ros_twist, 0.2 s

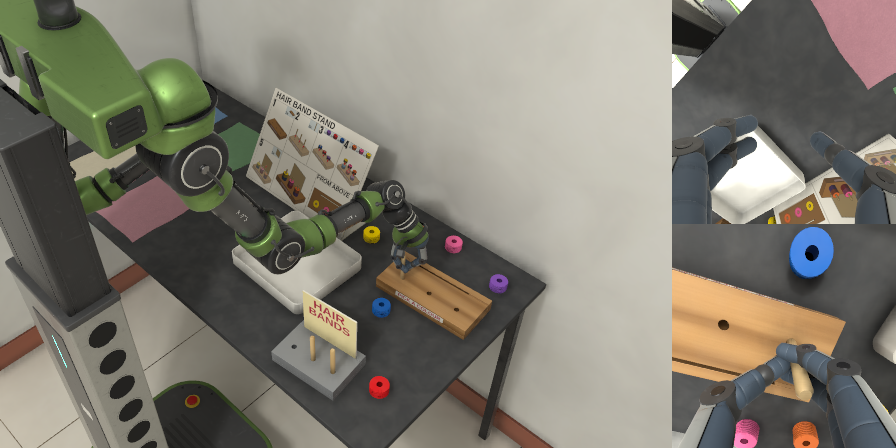R 621 -315 866, 0 0 -100, -43 90 0, 0, tips 0 -3 142, 12 2 145, -12 2 145. L 360 201 994, 0 0 -100, 71 71 0, 50, tips 0 34 145, 12 -33 146, -12 -33 146. Base. Camera -409 -1071 2214, 52 51 -69, 70 -71 0

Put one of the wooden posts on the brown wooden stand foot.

right_twist: {linear: {x: 0.000, y: 0.000, z: 0.000}, angular: {x: 0.00, y: 0.00, z: 0.00}}
right_gripper: {position: 0.009}
right_thumb: {thumb_x: 0.000, thumb_y: -0.167, thumb_z: 0.053}
right_index: {index_x: 0.000, index_y: 0.159, index_z: 0.048}
right_middle: {middle_x: 0.000, middle_y: 0.159, middle_z: 0.046}
left_twist: {linear: {x: 0.000, y: 0.000, z: 0.000}, angular: {x: 0.00, y: 0.00, z: 0.00}}
left_gripper: {position: 0.050}
left_thumb: {thumb_x: 0.000, thumb_y: 0.000, thumb_z: 0.000}
left_index: {index_x: 0.000, index_y: 0.000, index_z: 0.000}
left_middle: {middle_x: 0.000, middle_y: 0.000, middle_z: 0.000}
cmd_vel: {linear: {x: 0.000, y: 0.000}, angular: {z: 0.00}}
